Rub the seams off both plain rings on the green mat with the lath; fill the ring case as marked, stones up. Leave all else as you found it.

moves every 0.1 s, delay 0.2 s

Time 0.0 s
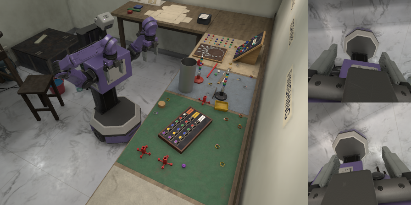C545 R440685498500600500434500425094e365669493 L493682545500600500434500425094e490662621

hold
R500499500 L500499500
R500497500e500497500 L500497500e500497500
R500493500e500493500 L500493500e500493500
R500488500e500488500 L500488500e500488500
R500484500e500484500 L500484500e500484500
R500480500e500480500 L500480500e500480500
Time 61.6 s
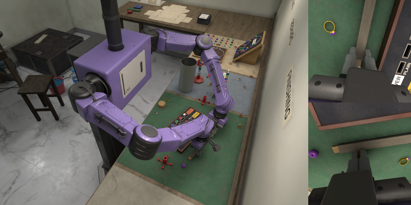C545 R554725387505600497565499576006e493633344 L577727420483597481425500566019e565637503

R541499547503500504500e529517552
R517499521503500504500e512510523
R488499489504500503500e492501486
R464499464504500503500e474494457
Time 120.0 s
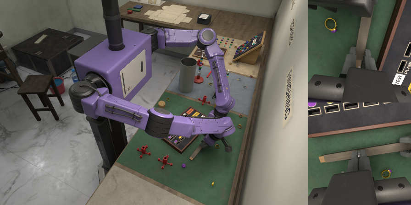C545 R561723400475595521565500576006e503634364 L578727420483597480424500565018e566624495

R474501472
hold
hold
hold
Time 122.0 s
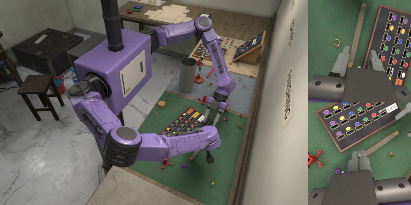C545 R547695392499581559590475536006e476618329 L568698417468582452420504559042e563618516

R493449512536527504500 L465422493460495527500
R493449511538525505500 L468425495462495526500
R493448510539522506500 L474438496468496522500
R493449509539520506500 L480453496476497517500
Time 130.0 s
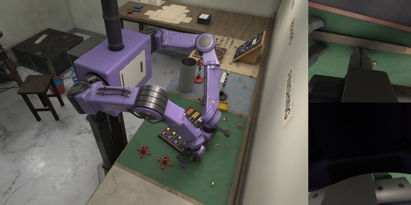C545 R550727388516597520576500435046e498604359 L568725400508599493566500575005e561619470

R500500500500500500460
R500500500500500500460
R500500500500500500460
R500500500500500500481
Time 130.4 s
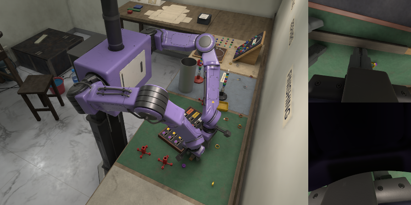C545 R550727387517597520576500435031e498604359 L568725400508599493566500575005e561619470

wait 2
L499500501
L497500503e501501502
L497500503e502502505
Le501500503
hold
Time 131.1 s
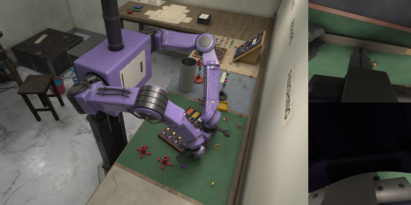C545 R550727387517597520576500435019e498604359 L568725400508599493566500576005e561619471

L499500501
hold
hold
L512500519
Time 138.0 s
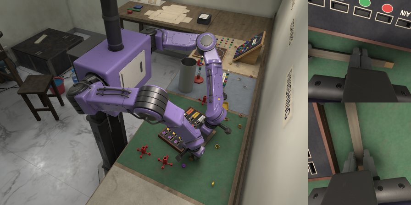C545 R550727387517596520575500434019e498604359 L567725414491599507566501576005e564621478

L466501462e492501467
L460500455500500499500e490502463
L483500480499500498500e496500486
L512500512497500497500
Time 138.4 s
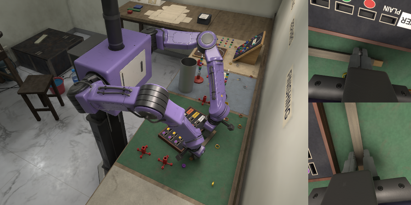C545 R550727387517597519575500434019e498604359 L569725416491599507565500576005e564621479

L536500538496500497500
L542500544496500496500
L519500519497500496500
L489500487497500496500e498496492
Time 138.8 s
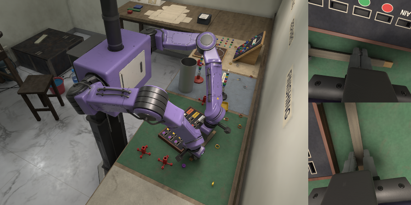C545 R550727387518596520575500434019e498604359 L568725414494600505566500575005e564620479

L466500462498500496500e493497469
L461500456497500496500e491497465
L484499481497500496500e497498488
L513499513496500496500
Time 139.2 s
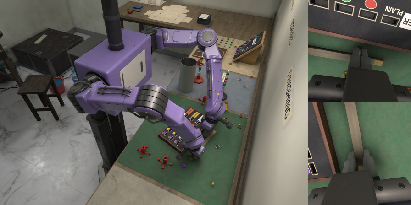C545 R550727387517597520575500434019e498604359 L569725416498600501565500576005e564618481

L536499538496500496500
L542500544496500496500
L519500519497500496500
L489500487497500496500e498497491
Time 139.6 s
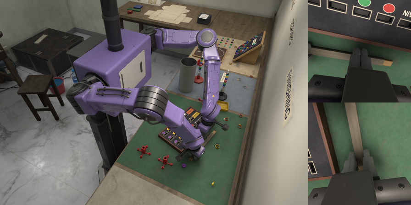C545 R550727387517596520575500434019e498604359 L568725414503600498566500575005e564617481

L466499462497500496500e494499468
L460499456497500496500
L483500481496500496500
L513500514496500496500
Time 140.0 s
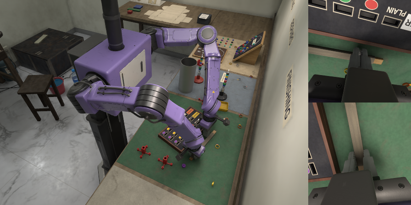C545 R550727387517597520575500434019e498604359 L569725415507600494566500576005e564616483

L537500539496500497500e507495539
L543500545497500497500e507497545
L519501520497500496500e503499521
L489501487497500496500e498499489
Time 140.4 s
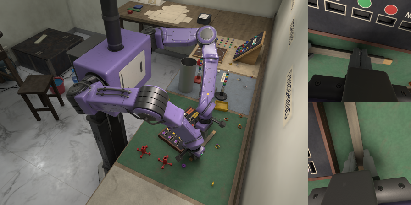C545 R550727387518596520575500434019e498604359 L568724414511599490566501575005e564614482

L466502462498500496500e494500464
L461501456498500496500e492501458
L483501481497500496500e497500484
L513501513496500496500e503498516
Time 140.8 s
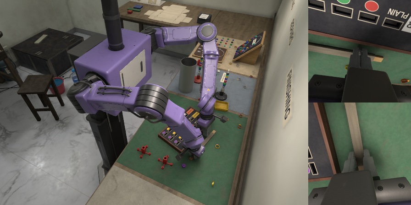C545 R550727388517597520575500434019e498604359 L569724416515598487566500576005e564613484

L536501539496500497500e507497541
L542501545496500497500e506497545
L519501520497500496500e503500522
L490500487497500496500e499503490
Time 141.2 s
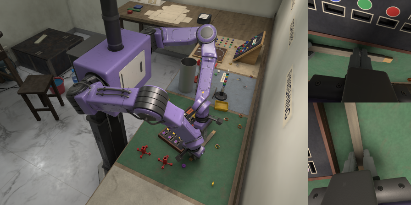C545 R550727387517596520575500434019e498604359 L568724414519597483566500575005e564613484

L467501462498500496500e496505466
L461500455497500496500e494508459
L483500480e498504484
L512500513498500498500e503500516
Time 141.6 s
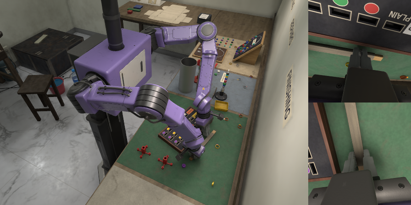C545 R550727388517597520575500434019e498604359 L569724416523595480566500576005e564613486

L536500539e506498541
L542500545e505497545
L519499520e501496518
L491497486e498499486
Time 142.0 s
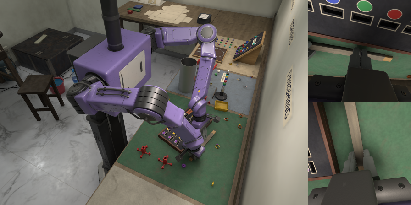C545 R550727387517596520575500434019e498604359 L568724414525594478566500575005e564613486

L471497457e495502460
L466499446e493507452
L474500459e493506462
L486500478
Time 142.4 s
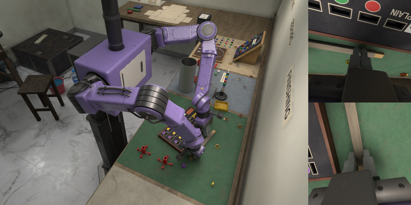C545 R550727388517597520576500435019e498604359 L569723415526594478565500576005e564613486

hold
hold
hold
hold
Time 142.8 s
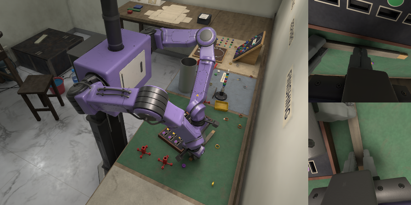C545 R550727387517597520576500435019e498604359 L563723404526594478566500575005e562614476

L508501509
L522502526
L535503542
L543503551501500501500
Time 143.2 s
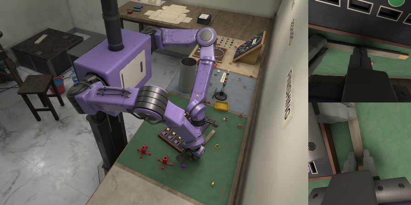C545 R550727388517597520576500435019e498604359 L563723405526594478566500575005e562614477

L530502536503499503500
L504502503506499506500
L477502472507500507500
L461503452508500508500
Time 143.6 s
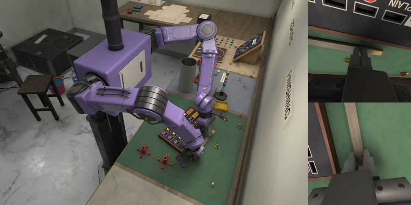C545 R550727388517596520576500435019e498604358 L575723418524594478566501575005e564611489

L469503463508500509500
L497502495508500509500
L523502527507500509500
L540502546506500509500
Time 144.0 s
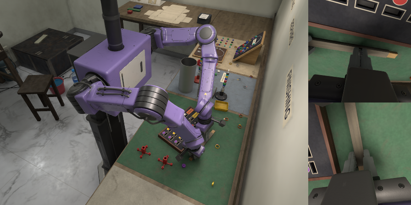C545 R550727387517597520576500435019e498604359 L567724408517598487565499576005e562612476

L531502535507500509500
L504503504507500509500
L478504473508500509500
L461504452508501508500
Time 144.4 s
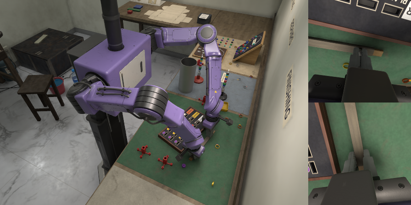C545 R550727388517597520576500435019e498604359 L575724417506600494565500576005e564614483

L469503462507501509500
L495502494507500509500
L522502526506500509500
L540502546506500509500
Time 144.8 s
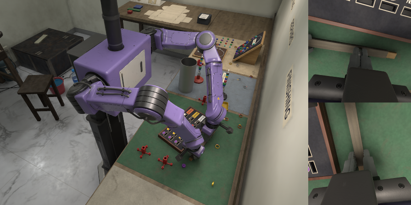C545 R549727387517597520576500435019e498604359 L568724408497600504566499576005e561618472

L531501535507500508500
L504501504508500508500
L477501471509500508500
L461501451508500508500
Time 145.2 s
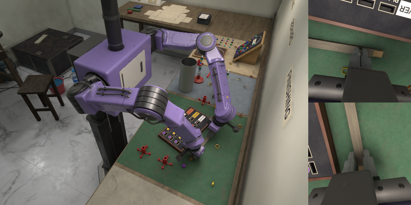C545 R550727388517596520576500435019e498604359 L576724417486598510565501576005e563621477

L470500463506500508500
L496500496504500506500
L523500528
L540501548501500502500
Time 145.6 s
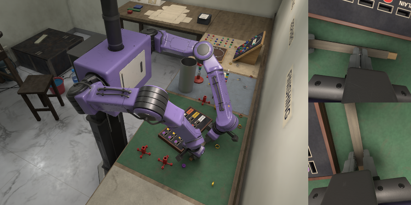C545 R550727387517596520576500435019e498604359 L567724407477595520566500576005e558626464

L537501544
L524501528
L511501512
hold
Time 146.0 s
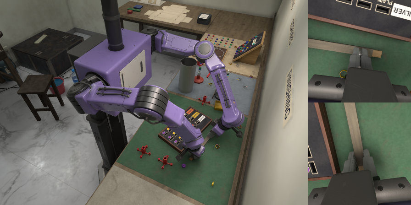C545 R550727388517597520576500435019e498604359 L576724418473594522565501576005e561627470

hold
hold
R499500499500500500524 L500498501
R499499499 L500493500
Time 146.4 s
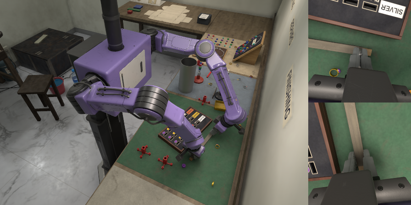C545 R550727388517596520576500435019e498604359 L579724421474594522566501575005e562627472

R500495499 L500483500
R500488500 L499473499500499500500
R500477501 L496469499498497501500
R499468501501501500500 L494470497495495503500
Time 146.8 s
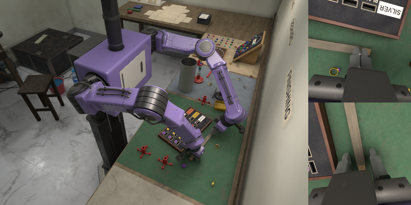C545 R550727387517596520576500435043e498604358 L579722421474594522566500576005e562625472

R499464501504506500500 L489475494491491505500
R497465501509512500500 L484480491488488507500
R495469502516520500500 L480482489485485509500
R494472502523527501500 L479481488483483511500e506497540
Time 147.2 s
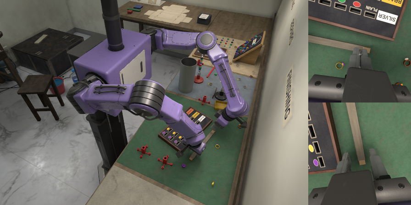C545 R550718388518596521575501433043e495597357 L578712420471594517562505579005e563618477

R492474502529533503500 L478481487483482512500e505501541
R491474502533535505500 L478480487483482513500
R491474503536535507500 L478480487483482514500
R491474502537533510500 L478480488483482514500
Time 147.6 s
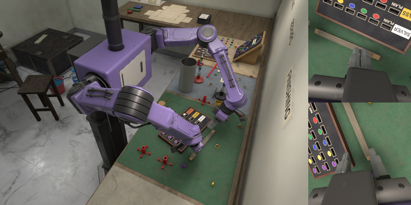C545 R548708388525590536553518418043e485595345 L571706416460591493545526586005e565616489

R491473502538531512500 L478479488483483515500
R490472501539529515500 L479479488483483515500
R490472501540527517500 L479478489484484516500
R490472501541524518500 L480478489484484517500
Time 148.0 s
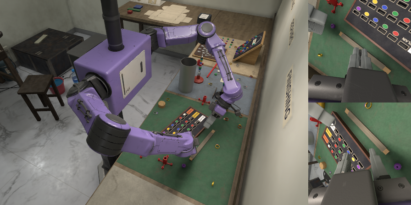C545 R545699389536573558516557419043e469604328 L564699412450580467521548585005e566618501

R490472500542521520500 L480478489484485517500
R489471500543519521500 L480478489484485518500
R489471500543516523500 L480477489484486518500
R489471500543512524500 L481477490484486518500
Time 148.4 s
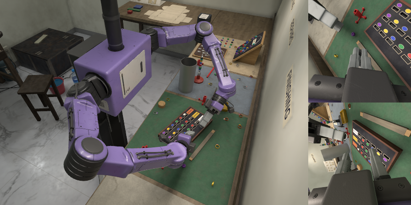C545 R541690390543549575482587454043e455616319 L557692408445562445495564577005e565623512

R489471499542509524500 L481477491484487519500
R490473499540506523500 L481477491484487519500
R492477500534503519500 L482477491483488520500
R495483501526501515500 L482477492484489519500
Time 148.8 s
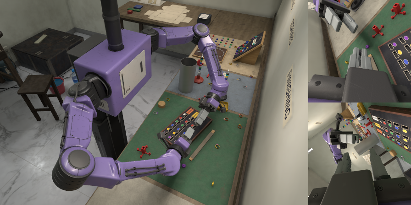C545 R538680389547522585454589503043e446623316 L550685405445539426470573561005e562630520

R499490506516500509500 L485479493485491518500
R504495511 L487482494487493515500
R505498513 L491488496491495511500
R505500511 L494493498495497507500
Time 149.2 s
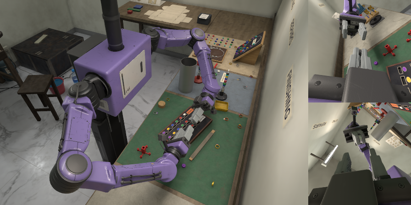C545 R536674389548502588439572532043e444627316 L544677402449513415447573543005e559639526

R503500507
L499499500499499501500
hold
hold
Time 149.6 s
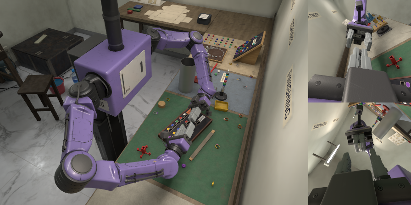C545 R537674393548500588438571533043e447628316 L542674401452501412438570534005e557644527

hold
R501501502501500500478
R503502504
R506502509
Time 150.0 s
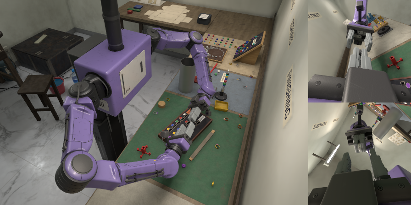C545 R537673393548500588438571533043e447628316 L542674401453500412437570534005e557644527

R508501514
R508501516
R508500516
R506500511
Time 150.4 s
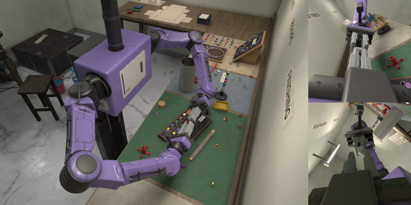C545 R539674397547500588438571534021e450629317 L542674401453501412437570534005e557644527

R503500507
hold
hold
hold
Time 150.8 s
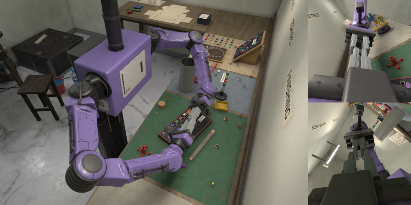C545 R541674400547500588438571534021e453630318 L542674401453500412437570534005e557644527

R500500500500500500479
hold
hold
hold
hold
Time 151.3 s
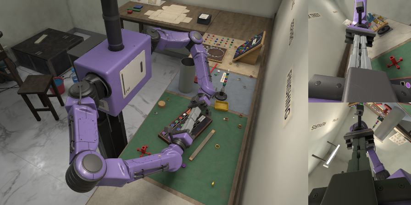C545 R541674400547499588438571534006e453630318 L542674401453501412438570534005e557644527

hold
L500499500500500500515
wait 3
R498500497 L501500503
R496500492 L504500508
R493500487 L506498512
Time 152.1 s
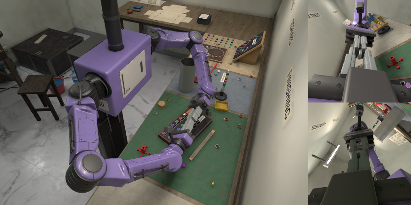C545 R541674400548500588438571534006e453630318 L542674401453501412438570534020e557644527

R491499483 L507494514
R490499482 L505485511
R490499482 L501471503
R490500482 L498457496
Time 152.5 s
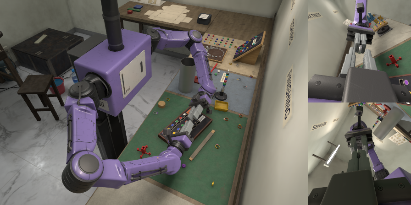C545 R539674397548500588438571534006e450629317 L543673404453501412437570534020e556643530

R489500480 L495444491
R489500480 L494441489
R490500482 L494445490
R492500486 L495457492
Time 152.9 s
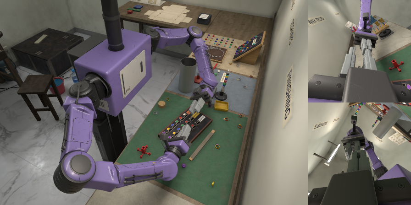C545 R536674391548500588438571534006e445628316 L543661404453501412437570534020e556637532

R496500491 L497471495
R498500495 L499484498
L500493499
hold
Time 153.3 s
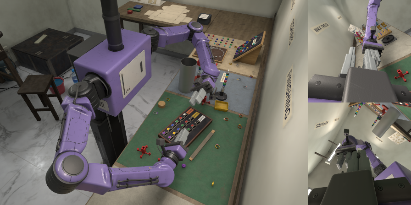C545 R533674385548500588438571534006e441627316 L541645401453501412438570534020e557631532

hold
hold
B500500501
B497500507
B492500520
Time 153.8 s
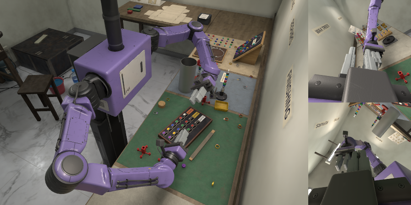C545 R533674385547500588438571534006e441627316 L541644401453501412438570534020e557631532

B485500536
R499499503 L498499504 B480499549
R499499504499500500500 B475499559
L499499503 B472498566
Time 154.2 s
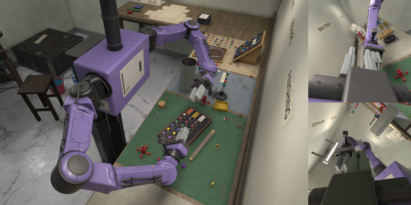C545 R534674390543499590436570531006e445627317 L542644407458501409436570531020e550631539

B470498571
B470498573
B470498571
B472498568
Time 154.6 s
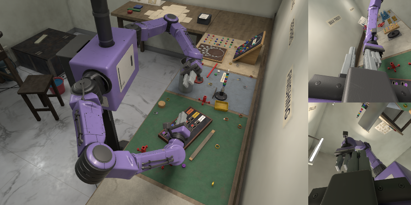C545 R533674414524500597431571517006e461627323 L537644431476501403431570517020e519631562

B475498561
B479499550
B484499537
R501500498 B489499525
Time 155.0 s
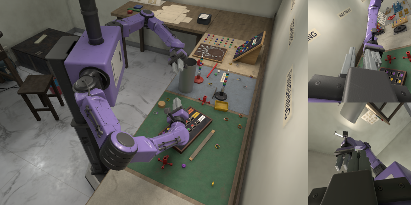C545 R527674437503500600429571502006e476627333 L528643455497500400429570503020e484631579

L502501498 B495499512
R501500498 L502501498
hold
hold
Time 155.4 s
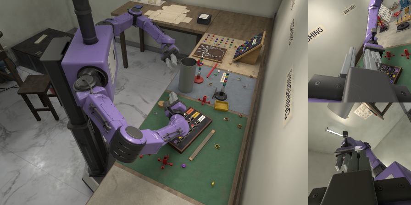C545 R523674445495500600429571497006e481627338 L522643463505501400429570497020e468631583

hold
hold
hold
L500500500
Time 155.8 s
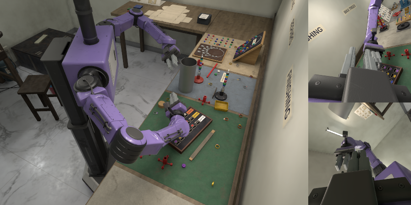C545 R524674444496500600429571497006e480627338 L523644462505501400429570497020e469631583

hold
hold
hold
R501501500499500498500 L499502501501500500500 B500500500
